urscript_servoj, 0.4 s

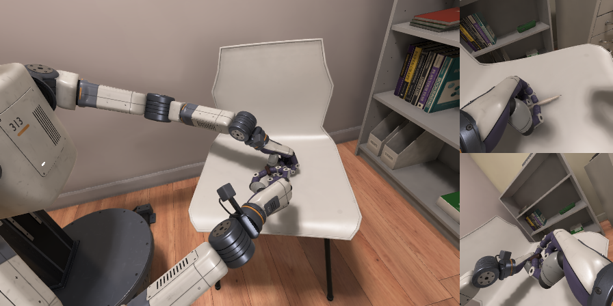R joints 25 32 -24 92 95 -25 22, 642 -116 598, 18 97 -18, 97 -15 17, 0, tips 18 35 106, 19 54 108, 6 45 63, -10 43 56, -22 42 51. L joints 61 9 -66 56 40 -47 55, 731 -17 453, 3 -36 -93, -100 -1 -2, 0, tips 18 -35 105, 19 -54 107, 7 -44 72, -10 -40 64, -21 -39 58. Torso joints 309. Camera 499 -555 1029, 9 78 -62, 97 -21 -12
servoj([0.4297, 0.5584, -0.4243, 1.6038, 1.6527, -0.4412, 0.3764]) # right
rq_move(255) # right
set_thumb([0.018, 0.035, 0.106]) # right
set_index([0.019, 0.054, 0.108]) # right
set_middle([0.006, 0.045, 0.063]) # right
set_ring([-0.010, 0.043, 0.056]) # right
set_little([-0.022, 0.042, 0.051]) # right
servoj([1.0577, 0.1596, -1.1478, 0.9711, 0.7019, -0.8245, 0.9560]) # left
rq_move(255) # left
set_thumb([0.018, -0.035, 0.105]) # left
set_index([0.019, -0.054, 0.107]) # left
set_middle([0.007, -0.044, 0.072]) # left
set_ring([-0.010, -0.040, 0.064]) # left
set_little([-0.021, -0.039, 0.058]) # left
set_torso([0.309])

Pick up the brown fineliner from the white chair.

servoj([0.4293, 0.5602, -0.4271, 1.6071, 1.6439, -0.4345, 0.3856]) # right
rq_move(254) # right
set_thumb([0.018, 0.039, 0.104]) # right
set_index([0.020, 0.049, 0.105]) # right
set_little([-0.021, 0.042, 0.051]) # right
servoj([1.0603, 0.1609, -1.1464, 0.9774, 0.7018, -0.8304, 0.9582]) # left
set_thumb([0.018, -0.039, 0.104]) # left
set_index([0.019, -0.049, 0.105]) # left
set_middle([0.007, -0.044, 0.067]) # left
set_ring([-0.009, -0.040, 0.060]) # left
set_little([-0.021, -0.040, 0.055]) # left
